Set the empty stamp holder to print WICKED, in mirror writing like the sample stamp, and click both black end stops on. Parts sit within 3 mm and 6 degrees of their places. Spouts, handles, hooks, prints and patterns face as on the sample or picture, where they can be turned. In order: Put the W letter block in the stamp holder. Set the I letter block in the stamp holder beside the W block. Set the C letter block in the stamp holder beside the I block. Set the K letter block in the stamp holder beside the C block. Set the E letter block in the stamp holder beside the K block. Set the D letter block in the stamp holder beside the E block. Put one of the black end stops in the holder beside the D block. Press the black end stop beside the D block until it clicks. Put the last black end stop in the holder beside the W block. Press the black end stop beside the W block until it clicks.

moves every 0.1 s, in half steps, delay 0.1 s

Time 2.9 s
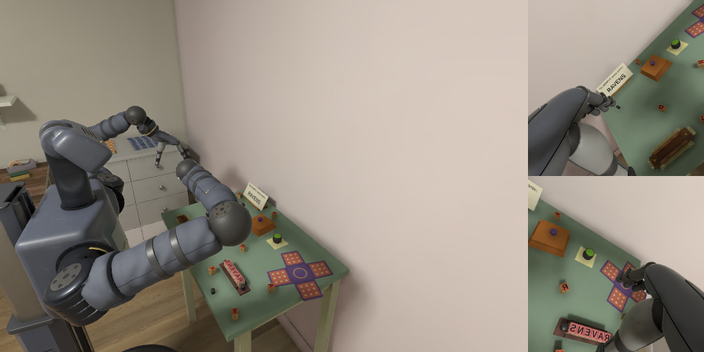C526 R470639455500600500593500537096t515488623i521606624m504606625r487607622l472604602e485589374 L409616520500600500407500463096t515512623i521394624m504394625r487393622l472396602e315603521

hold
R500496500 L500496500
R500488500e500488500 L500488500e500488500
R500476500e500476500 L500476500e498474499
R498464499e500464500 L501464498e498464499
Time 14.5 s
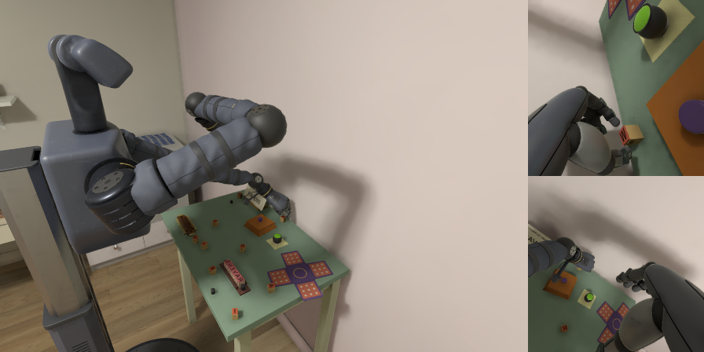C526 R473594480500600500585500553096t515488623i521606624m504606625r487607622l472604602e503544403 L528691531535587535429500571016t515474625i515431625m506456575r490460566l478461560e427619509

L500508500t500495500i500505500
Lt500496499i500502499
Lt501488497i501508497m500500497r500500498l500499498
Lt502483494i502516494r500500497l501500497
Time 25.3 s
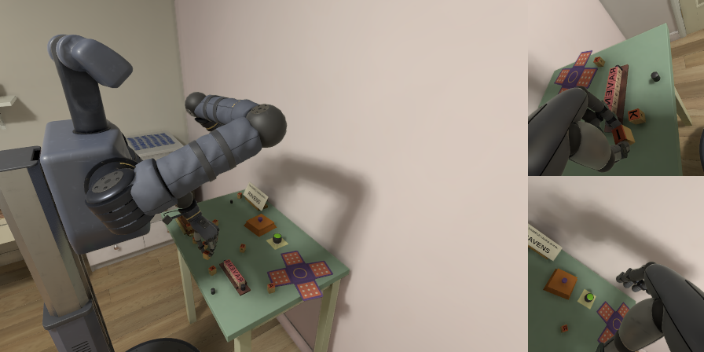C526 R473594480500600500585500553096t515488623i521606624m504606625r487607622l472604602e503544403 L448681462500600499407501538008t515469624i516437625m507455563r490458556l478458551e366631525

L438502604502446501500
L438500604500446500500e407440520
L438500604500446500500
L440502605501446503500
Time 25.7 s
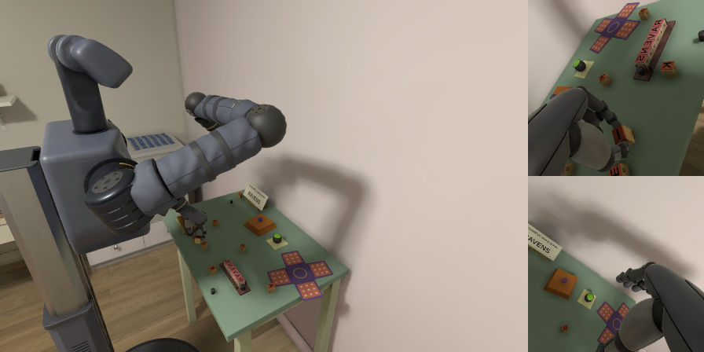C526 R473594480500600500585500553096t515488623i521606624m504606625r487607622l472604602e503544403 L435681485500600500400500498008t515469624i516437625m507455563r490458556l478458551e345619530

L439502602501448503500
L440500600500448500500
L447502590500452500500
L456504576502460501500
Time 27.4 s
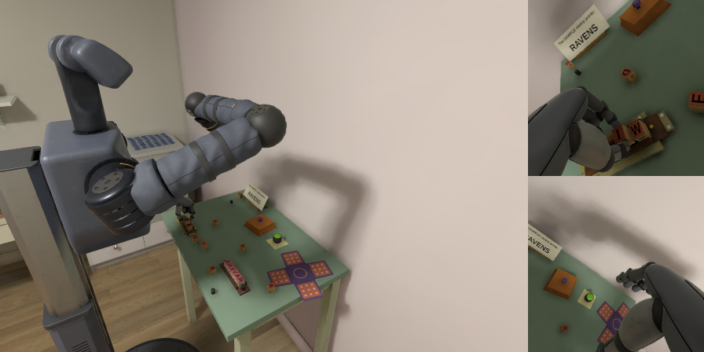C526 R473594480500600500585500553096t515488623i521606624m504606625r487607622l472604602e503544403 L418687516500600500417500444008t515469624i516437625m507455563r490458556l478458551e331603532

L501512498
L501508496t502487497i501513496r500499499
L501506496t500496499i500504499r500499500
L500506500t500501500i500499500r500501500
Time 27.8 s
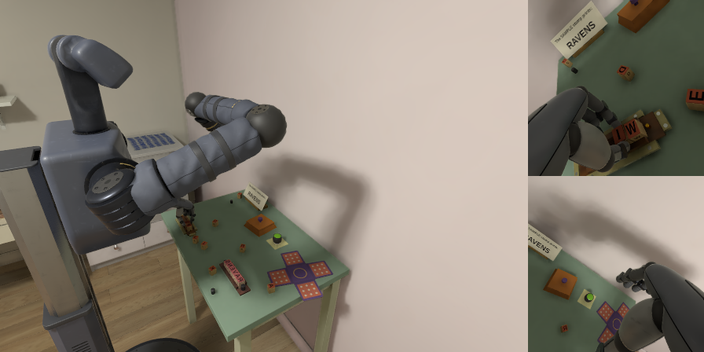C526 R473594480500600500585500553096t515488623i521606624m504606625r487607622l472604602e503544403 L418690515500600500417500444008t516470624i516437625m507455563r490457556l478458551e331604531

Lt500502500i501498500r500501500
Lt500503500i501497500
Lt500504500i500496500
Lt500504500i499496500m500501505r500501502l501502502
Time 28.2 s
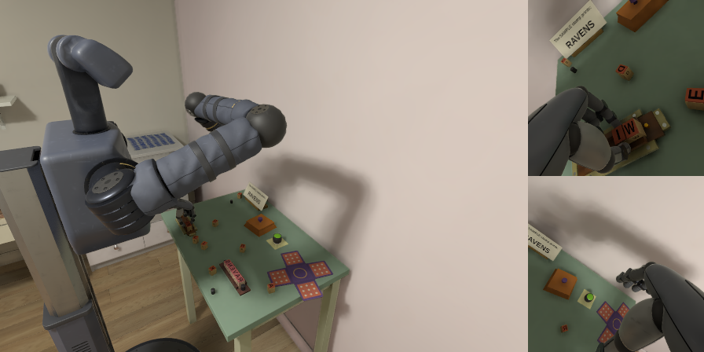C526 R473594480500600500585500553096t515488623i521606624m504606625r487607622l472604602e503544403 L418690516500600500417500444013t515472624i516434625m507455563r490458556l478458551e331605531

Li499497500m500502507r500501506l501502503
Lt500502500i499498500m500502508r500501505l501502506
L501498498m499500506
L501488498m499499504r500500502
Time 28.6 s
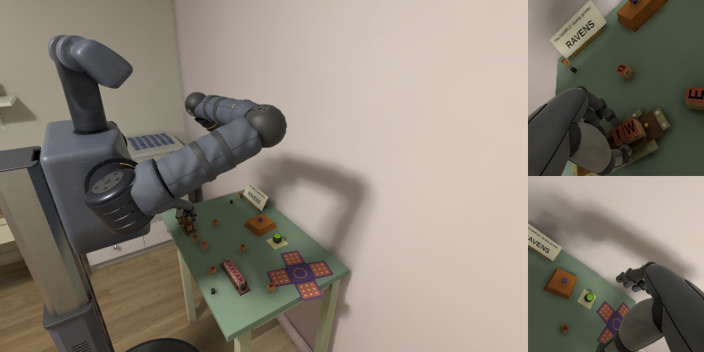C526 R473594480500600500585500553096t515488623i521606624m504606625r487607622l472604602e503544403 L418690516500600500417500444017t515476624i515430625m507458570r490459561l479461556e331605531

L502478501m500500502r500500502l500500502
L509474511500498500500m500499502r500500502l500500502
L518478523500494500500r500500502e515488513
L532484542500490500500r500500502e520502511
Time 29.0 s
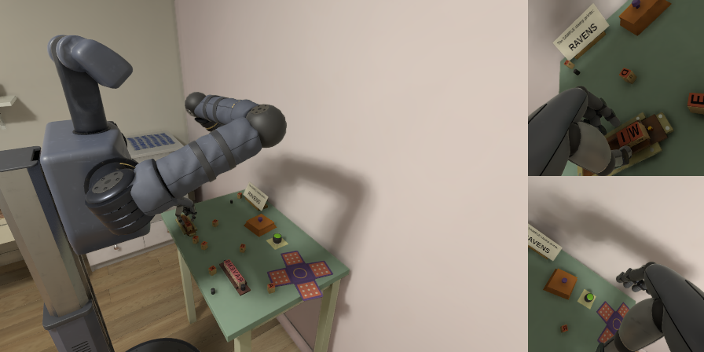C526 R473594480500600500585500553096t515488623i521606624m504606625r487607622l472604602e503544403 L419686517500600500418500443018t515476624i515430625m506457574r490460563l478461559e333602533

L544490563500486500500r500500502
L558496578499484502500
L567498590500480500500
L570498593500478500500
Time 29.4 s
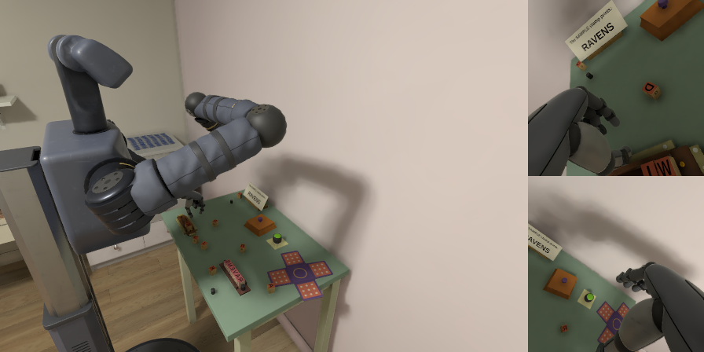C526 R473594480500600500585500553096t515488623i521606624m504606625r487607622l472604602e503544403 L430684531500600500424499434018t515476624i515430625m506456574r490460566l478461559e339608534

L570498595502480501500
L570498595502480501500
L570500593501478498500
L569500592501478498500e578530505
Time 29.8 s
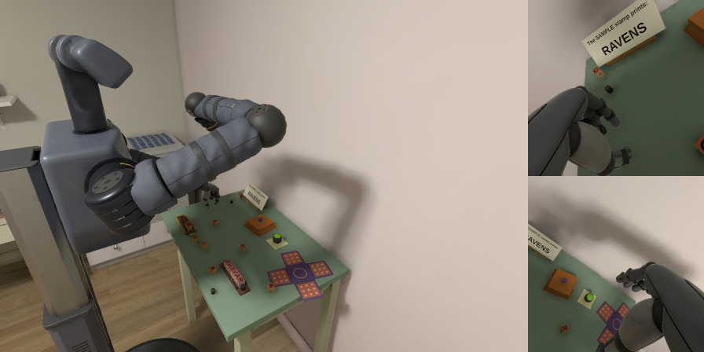C526 R473594480500600500585500553096t515488623i521606624m504606625r487607622l472604602e503544403 L446684551499600500436499423018t515476624i515430625m506456574r490460566l478461559e353618534

L568500594502480501500
L570498595502480501500
L569498590503480499500
L562498581503480499500
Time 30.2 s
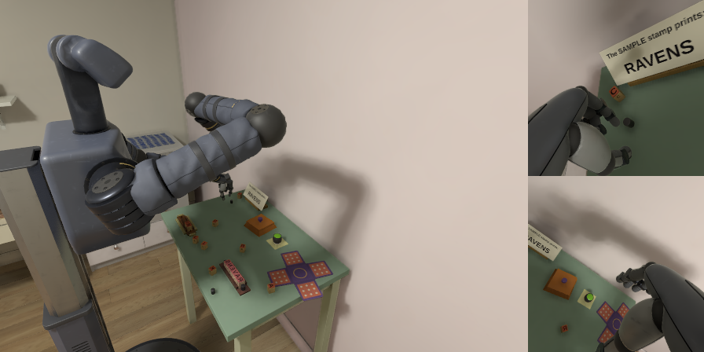C526 R473594480500600500585500553096t515488623i521606624m504606625r487607622l472604602e503544403 L461684571500600499448499414018t515476624i515430625m506456574r490460566l478461559e373622533

L551498569502484501500
L536500550502488501500
L523500533503492499500
L513500519
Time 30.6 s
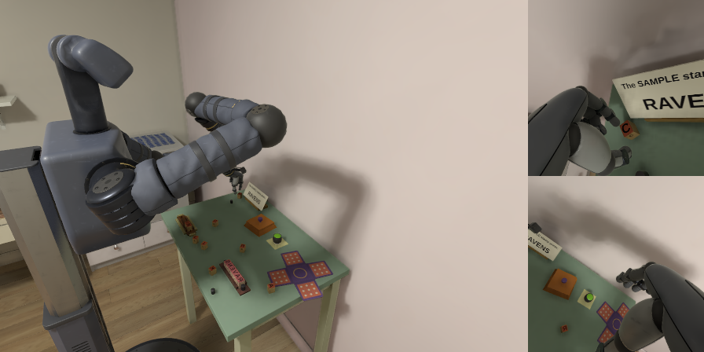C526 R473594480500600500585500553096t515488623i521606624m504606625r487607622l472604602e503544403 L471684584499600499458499409018t515476624i515430625m506456574r490460566l478461559e387622532

L505498510503498499500
L501500504
hold
hold
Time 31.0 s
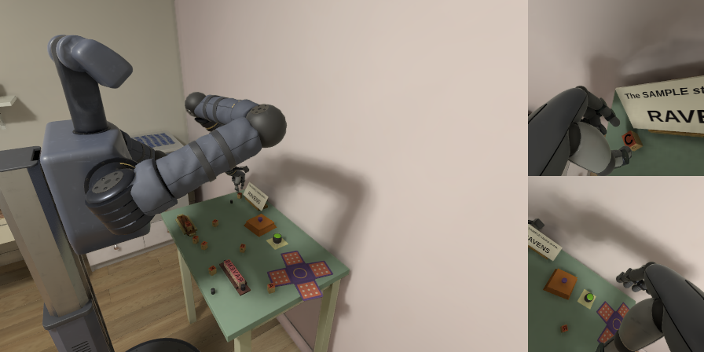C526 R473594480500600500585500553096t515488623i521606624m504606625r487607622l472604602e503544403 L473684586500600500459500409018t515476624i515430625m506456574r490460566l478461559e389622532

hold
L499512497
L499524497
L499530497
L501528498t500497500i500504500
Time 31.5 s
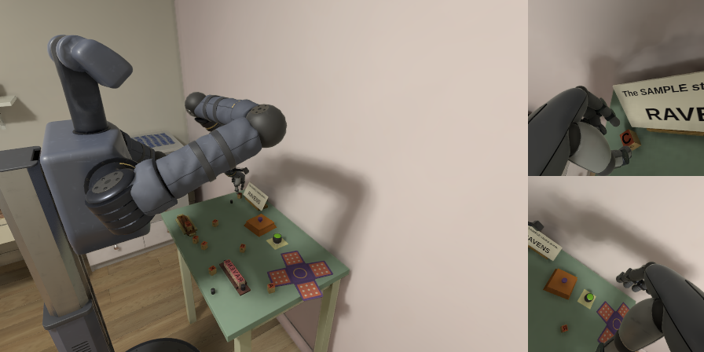C526 R473594480500600500585500553096t515488623i521606624m504606625r487607622l472604602e503544403 L472687586500600500459500409018t515476624i515430625m506456574r490460566l478461559e390623531

L501522498t500492500i500509500
L500514500t500495499i500505499m500500499
Lt500499500i500502500m500501500
Lt500499500i500503500
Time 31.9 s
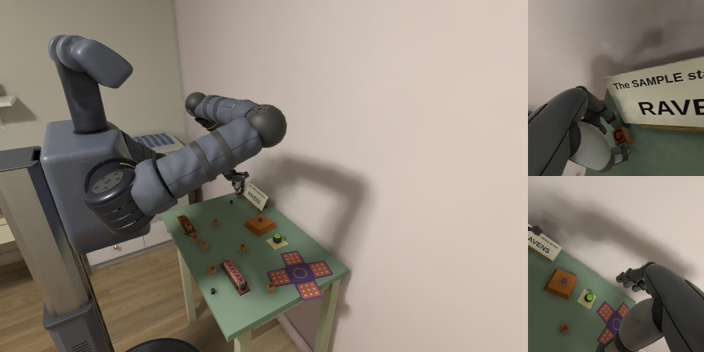C526 R473594480500600500585500553096t515488623i521606624m504606625r487607622l472604602e503544403 L472692586500600500459500409011t515471624i515436625m506456574r490460566l478461559e391624530

Lt500492498i501510498m500500499r500500499l500500499
Lt501484496i502517495m500500497r500500497l501500497
Lt502482495i503517494m500500497
Lt502482495i503517494m500500497r500500497
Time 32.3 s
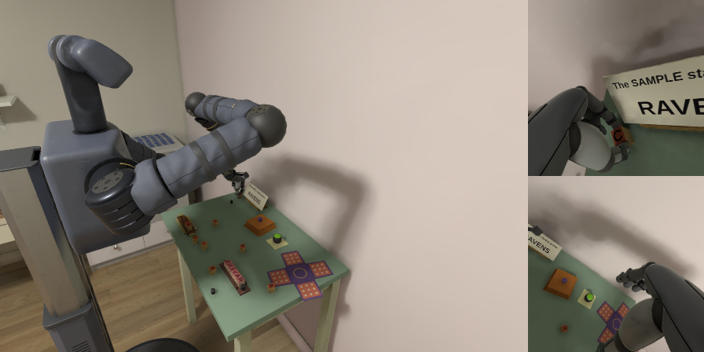C526 R473594480500600500585500553096t515488623i521606624m504606625r487607622l472604602e503544403 L472692586500600500459500409008t515470624i515438625m506457572r490460564l479461557e391624530

L500496500i503517494m500500497r500500497l501499498
L500480500m500500497l501499498
L498462499500502500500m500500497r500500497l500500498
L496456494500510500500m500500497r500500497l500500498e475482519
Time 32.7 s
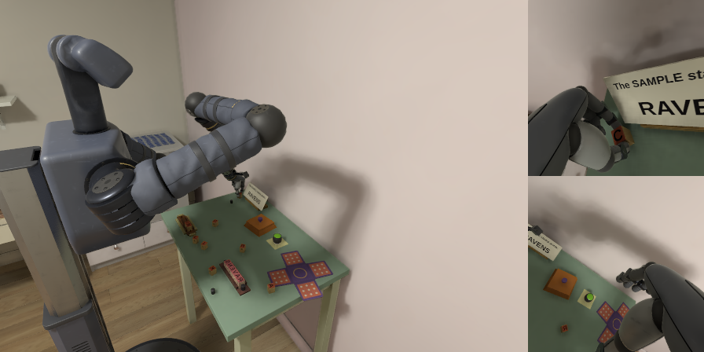C526 R473594480500600500585500553096t515488623i521606624m504606625r487607622l472604602e503544403 L473689585500600500459500409008t515470624i516438625m507457569r490460561l479460555e389623531

L489462488499518502500
L482472479500534500500m500500497r500499498l500499498
L473484468498550499500
L464492461498564499500
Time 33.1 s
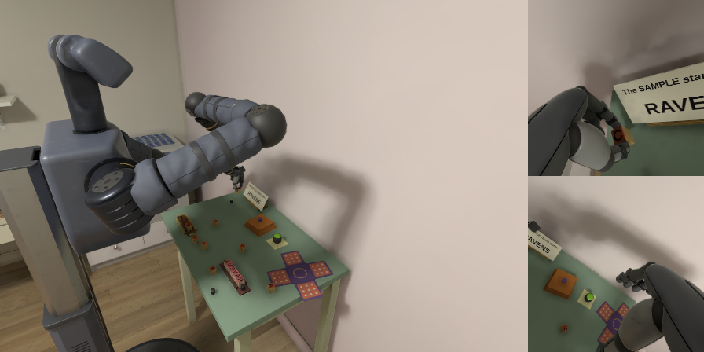C526 R473594480500600500585500553096t515488623i521606624m504606625r487607622l472604602e503544403 L470682582500600501442500418008t515470624i516438625m507456565r491459558l479460552e378619535

L460496455498572499500m500499498r499499499l500499499
L459500451500576500500
L461500451500578500500
L461500451498578499500m500499499r500499499
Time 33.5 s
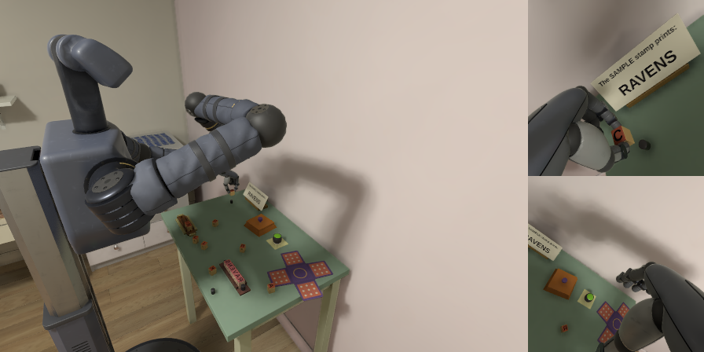C526 R473594480500600500585500553096t515488623i521606624m504606625r487607622l472604602e503544403 L461681573499600501409500459008t515470624i516438625m507456563r490458557l478459551e365613539

L459500453498576499500
L459500453498576499500
L461500453498578499500
L461500453498578499500
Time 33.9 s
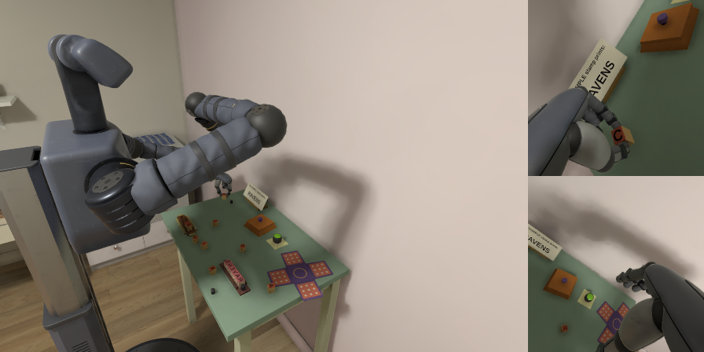C526 R473594480500600500585500553096t515488623i521606624m504606625r487607622l472604602e503544403 L451681562499600501402499521009t515470624i516438625m507455562r490458556l478458551e359610539

L461500451498578499500
L459500451498578499500
L459500451500578500500
L461500451499578502500
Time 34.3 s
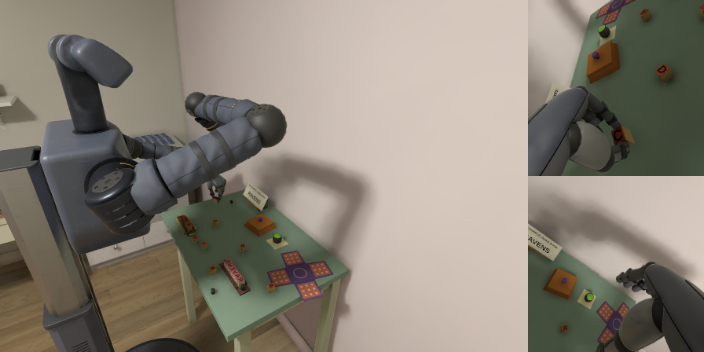C526 R473594480500600500585500553096t515488623i521606624m504606625r487607622l472604602e503544403 L442681551500600501429500570009t515470624i516438625m507455562r490458556l478458551e359611539

L461500451499578502500
L461500451497578501500e516498503
L459502451497578501500e515496505
L461500451499578502500
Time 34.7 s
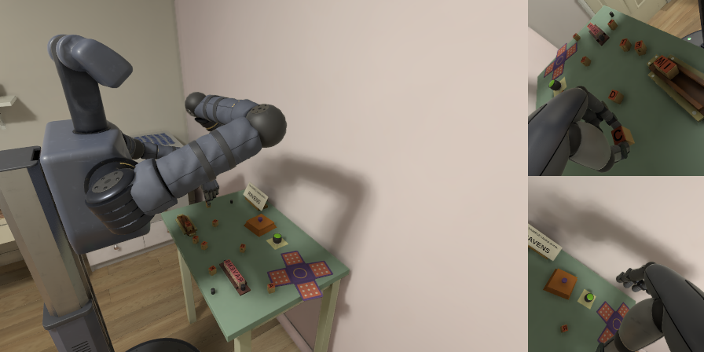C526 R473594480500600500585500553096t515488623i521606624m504606625r487607622l472604602e503544403 L435681543500600500471500596009t515470624i516438625m507455562r490458556l478458551e362610540

L459500451499578502500
L459500451500576500500
L461500451500576500500
L461500453499576502500
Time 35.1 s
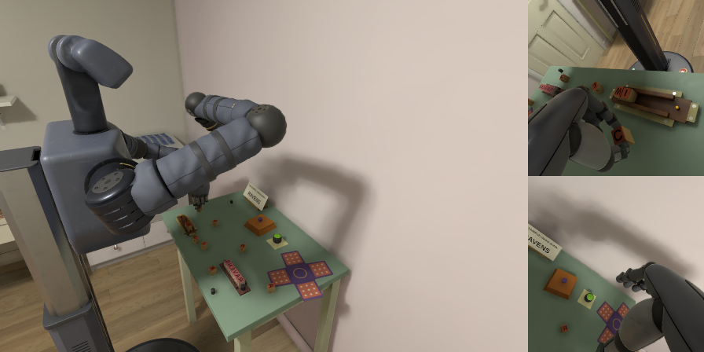C526 R473594480500600500585500553096t515488623i521606624m504606625r487607622l472604602e503544403 L426681532501600500528499596009t515470624i516438625m507455562r490458556l478458551e364611540

L461500453499574502500
L466500457499566502500
L471502465499556502500
L479504474500542500500
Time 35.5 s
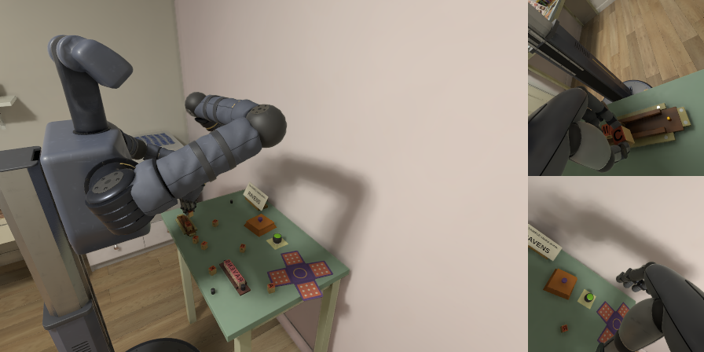C526 R473594480500600500585500553096t515488623i521606624m504606625r487607622l472604602e503544403 L418681523500600500572500569009t515470624i516438625m507455562r490458556l478458551e365611540

L485506482500528500500
L490504491499514502500
L497502495499506502500
L501502498t503482494
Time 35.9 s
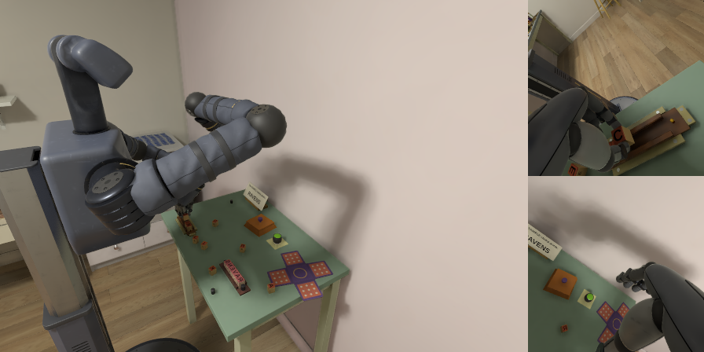C526 R473594480500600500585500553096t515488623i521606624m504606625r487607622l472604602e503544403 L415682520500600500584500555009t515470624i516438625m507455562r490458556l478458551e365612539

hold
L500500500500500500500
hold
L500500500
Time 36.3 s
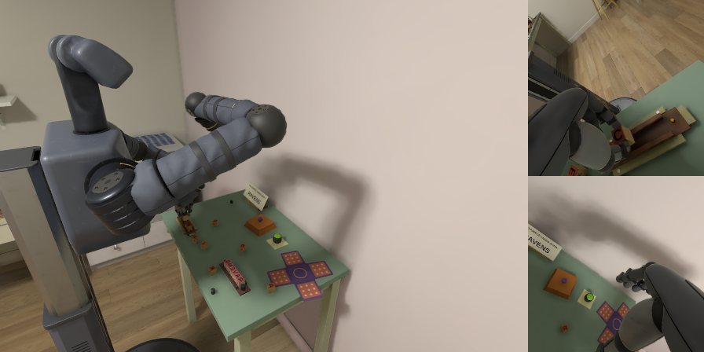C526 R473594480500600500585500553096t515488623i521606624m504606625r487607622l472604602e503544403 L415682520499600500584501554009t516470624i516438625m507455562r490458556l478458551e365612539

L501510498500502500500
L503520499500504500500
L501522498
L500520500
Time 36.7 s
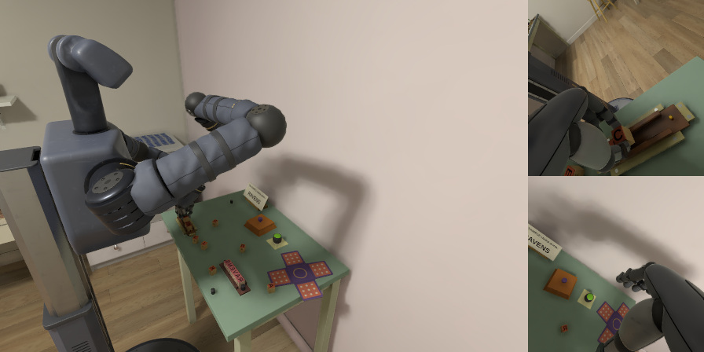C526 R473594480500600500585500553096t515488623i521606624m504606625r487607622l472604602e503544403 L415686520499600500585501553009t516470624i516438625m507455562r490458556l478458551e366614538

L500518500501500498500
L501514498
L501512496
L502510494t501487496i502513496
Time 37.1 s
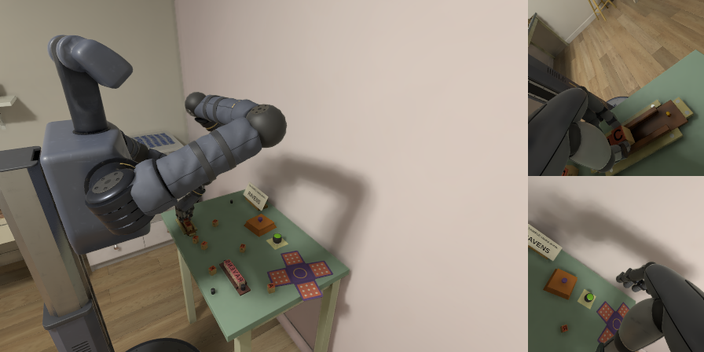C526 R473594480500600500585500553096t515488623i521606624m504606625r487607622l472604602e503544403 L415689519500600500585500553009t516470624i516438625m507455562r490458556l478458551e366615538

L503506497t500496499i500505499
L503504499t500501500i500499500
L500502500t500502500i500498500
Lt500503500i500497500
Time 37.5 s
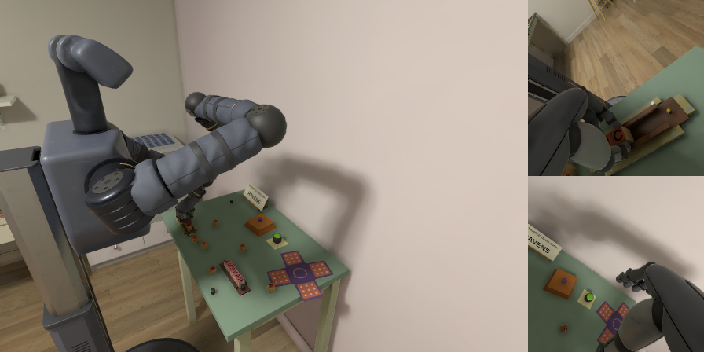C526 R473594480500600500585500553096t515488623i521606624m504606625r487607622l472604602e503544403 L416690519500600500585500553011t516472624i515436626m507455562r490458556l478458551e367616537

Lt500504500i500496500
L500500500t500505500i500495500m500501505r500501502l500501501
Lt500503500m500502507r500502506l500502505
Lm500501508r500500505l500501504
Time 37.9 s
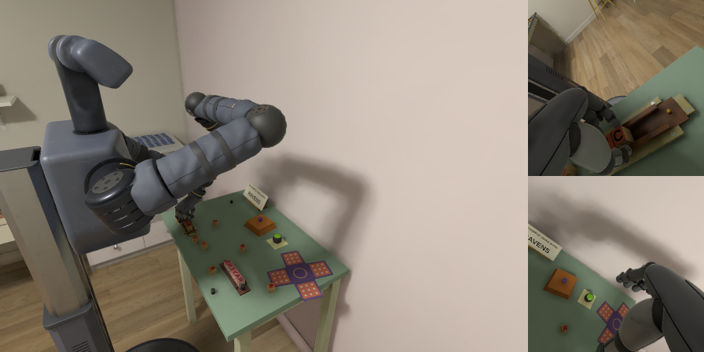C526 R473594480500600500585500553096t515488623i521606624m504606625r487607622l472604602e503544403 L416690519500600500585500553018t515476624i515431626m507456566r490459558l478460553e367616537

L500498500m500501507r500501503l500501503
L500488500r500500502l500500502
L501478498r500500502
L508476488m499499502r500499503l501500502
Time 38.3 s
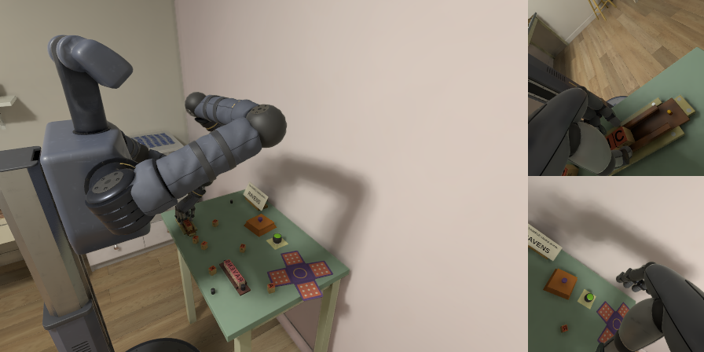C526 R473594480500600500585500553096t515488623i521606624m504606625r487607622l472604602e503544403 L416688519500600500585500553018t515476624i515430626m507457573r490459562l478460556e366615538

L516478471499498502500r500500502
L531484449499496502500r500500502l500500502
L545490428500494500500l500500502e542522489
L555496409500492500500r500501501e557530481
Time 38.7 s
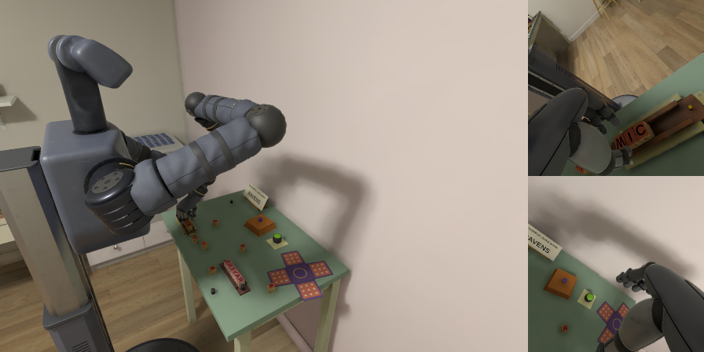C526 R473594480500600500585500553096t515488623i521606624m504606625r487607622l472604602e503544403 L422684509500600500584500555019t515477624i516430626m506456574r490459565l478460559e372618536

L562498396500492500500r500501501
L565500391500492500500
L565500391500490500500
L565498391500490500500
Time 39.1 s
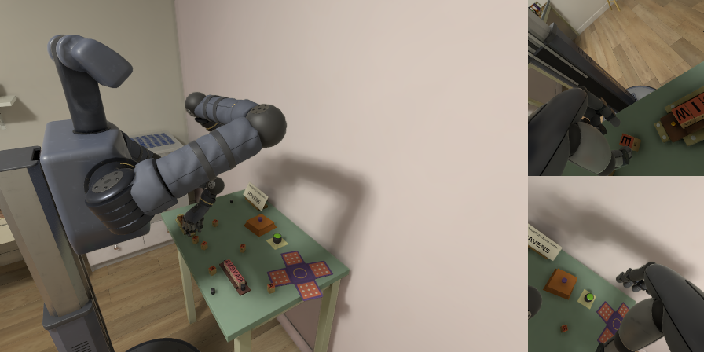C526 R473594480500600500585500553096t515488623i521606624m504606625r487607622l472604602e503544403 L435684486499600500580500560019t515477624i516430626m506456574r490460566l478460559e387626528

L565498391499490497500
L565500391499492497500
L565500393500492500500
L559498404500492500500
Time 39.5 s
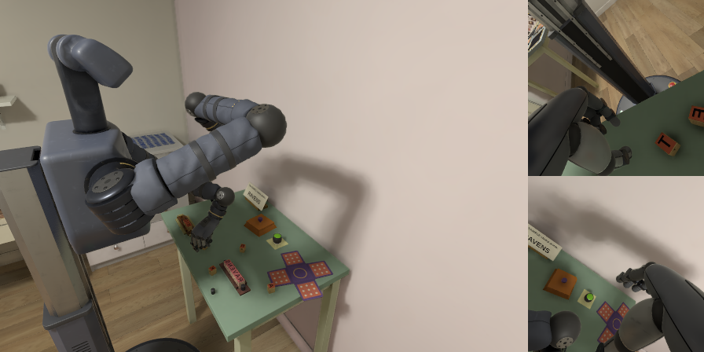C526 R473594480500600500585500553096t515488623i521606624m504606625r487607622l472604602e503544403 L448684462499600500576500565019t515477624i516430626m506456574r490460566l478460559e404633515

L548498419498492499500
L534500442e542498470
L523500463501498498500e535486489
L513500481501498498500e522488497
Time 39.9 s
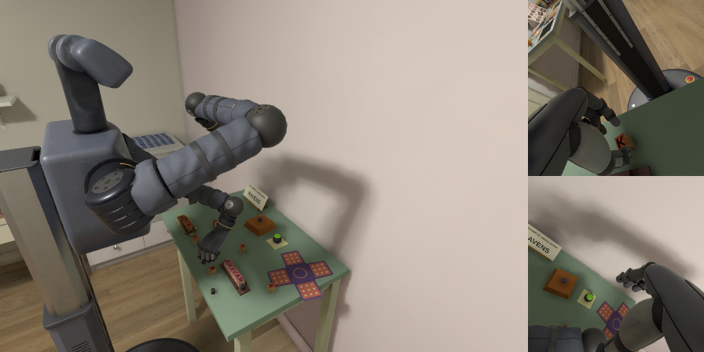C526 R473594480500600500585500553096t515488623i521606624m504606625r487607622l472604602e503544403 L456684449500600500573500568019t515476624i516430626m506456574r490460566l478460559e414633507

L506500489
hold
hold
hold
L500512500
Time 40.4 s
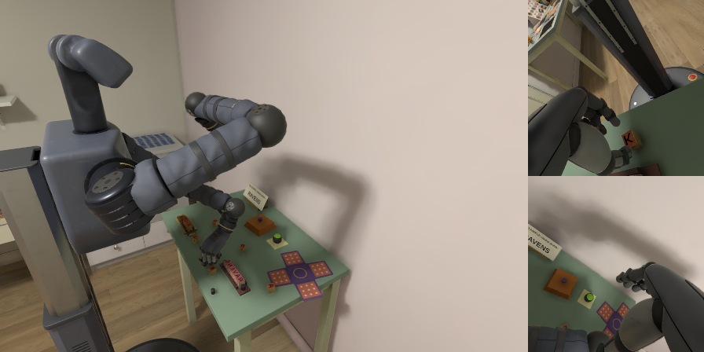C526 R473594480500600500585500553096t515488623i521606624m504606625r487607622l472604602e503544403 L457684447500600500573500569019t515476624i516430626m506456574r490460566l478460559e415633506

L500524500
L501530498
L501528498t500497500i500505500
L498522499t500489500i500511500
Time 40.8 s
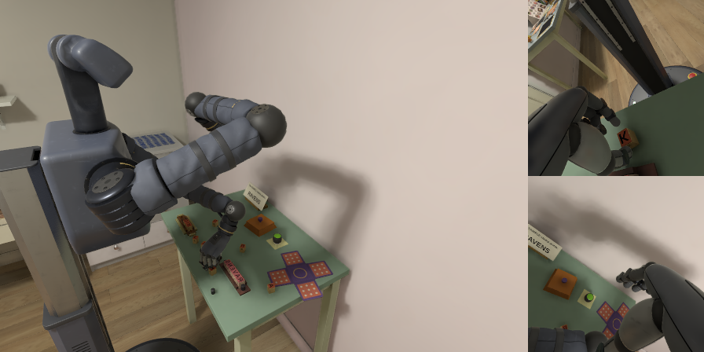C526 R473594480500600500585500553096t515488623i521606624m504606625r487607622l472604602e503544403 L457689447500600500573500569019t515476624i516430626m506456574r490460566l478460559e415634505

L498514499t500496500i500505499m500500499
L500506500i500503499m501500500
Lt500497499i501506498
Lt501489497i502513497m500500497r500500498l501500498
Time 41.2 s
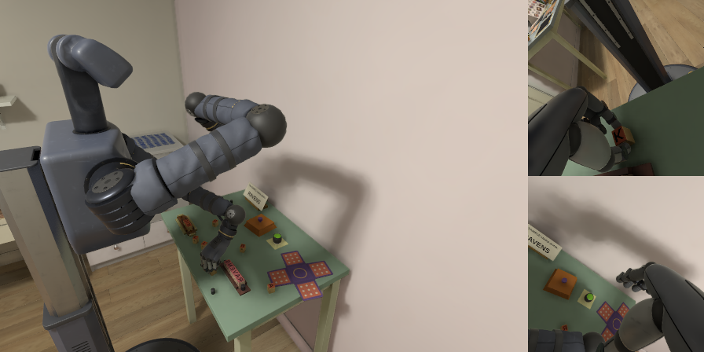C526 R473594480500600500585500553096t515488623i521606624m504606625r487607622l472604602e503544403 L457692447500600500573500568011t515472624i516436625m506456574r490460566l478460559e414634504

Lt501482495i502518495r500500497
Lt501481494i502517494m500500497l501500497
Lt502481494m500500497r500500497
L500498500i503517494m500500497r500500497l500500498
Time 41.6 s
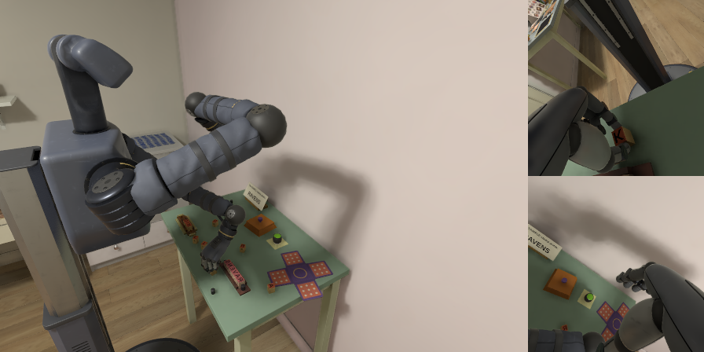C526 R473594480500600500585500553096t515488623i521606624m504606625r487607622l472604602e503544403 L457691447500600500573500568009t515471624i515439625m506456571r490460563l479460557e414634504

L500480500m500500497l500500498
L499462502m500500497r500500497l500500498
L492456512
L484462524500502500500m500500497r500499497l500499498
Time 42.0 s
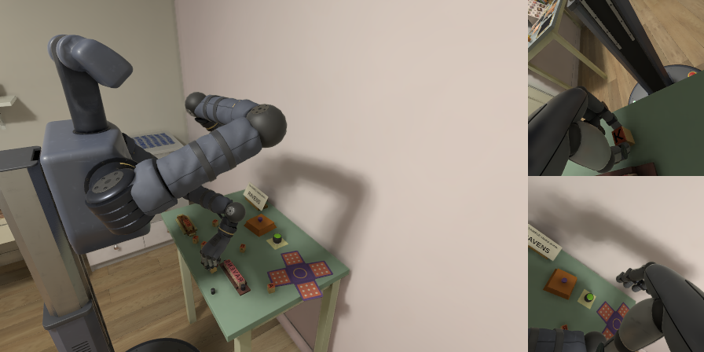C526 R473594480500600500585500553096t515488623i521606624m504606625r487607622l472604602e503544403 L457685448500600500573500568009t515471624i516439625m507456567r490460560l479460554e414633507

L472474546500504500500
L460484565499504502500m500500497l500499498
L450492582499504502500r499499498l500499498
L441498594500506500500
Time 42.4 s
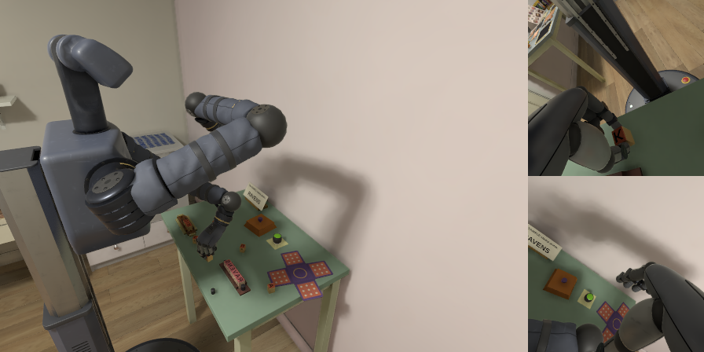C526 R473594480500600500585500553096t515488623i521606624m504606625r487607622l472604602e503544403 L450681459500600500574500567009t515470624i516439625m507456564r490459558l478459552e405630517

L438500599500508500500
L438500599500508500500m500499499r500498499
L440500598500506500500
L440500598499506502500
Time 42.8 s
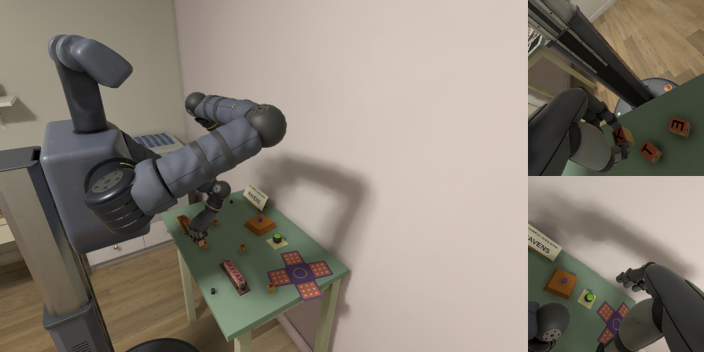C526 R473594480500600500585500553096t515488623i521606624m504606625r487607622l472604602e503544403 L438681480501600500578500563009t515470624i516439625m507455563r490458556l478458551e389624530

L438502599501508503500
L440500600502508501500
L440500598500506500500
L441500596500506500500
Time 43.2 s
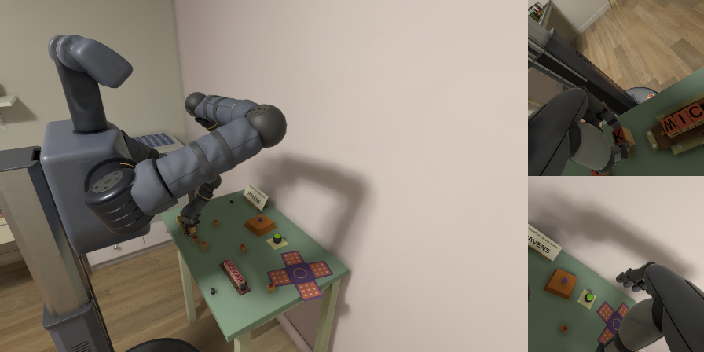C526 R473594480500600500585500553096t515488623i521606624m504606625r487607622l472604602e503544403 L425681502500600500581500559009t515470624i516439625m507455563r490457556l478458551e374616537

L446502587502506501500
L455504573502504501500
L468506553501504503500
L480506535
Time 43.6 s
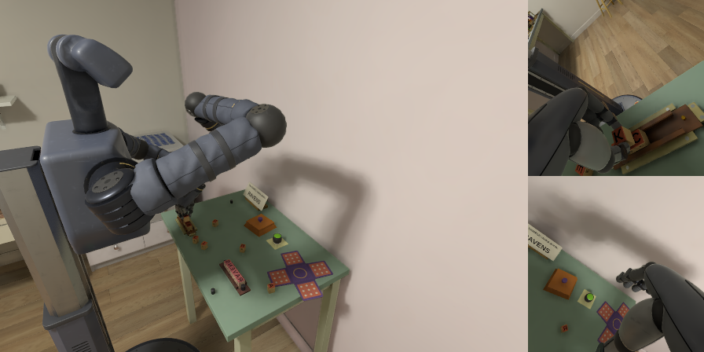C526 R473594480500600500585500553096t515488623i521606624m504606625r487607622l472604602e503544403 L415682520500600500583500556009t515470624i516439625m507455563r490457556l478458551e365610540

L489504520500502500500
L495502509
hold
hold
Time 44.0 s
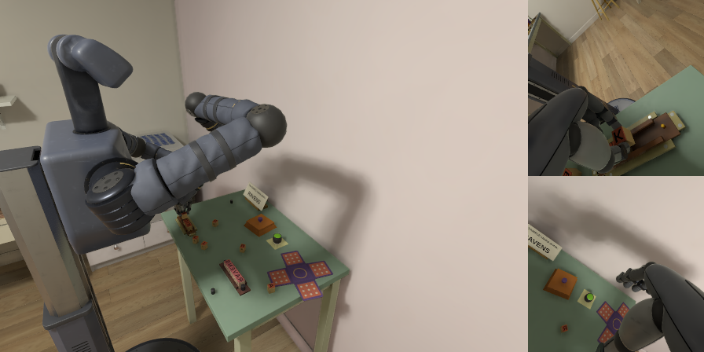C526 R473594480500600500585500553096t515488623i521606624m504606625r487607622l472604602e503544403 L413682524500600499584500555009t515470624i516439625m507455563r490457556l478458551e363609541

L500500500
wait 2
L501508498
L501518498
L499522497
